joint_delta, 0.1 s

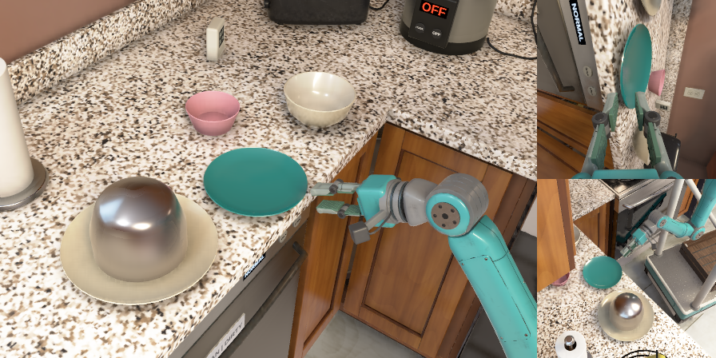R joints -3 -2 135 10 -70 81, 842 72 942, 86 22 -46, 44 12 89, 23. Camera 360 683 1654, 54 -53 -66, -66 -75 6

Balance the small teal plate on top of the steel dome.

R496506477498517500500
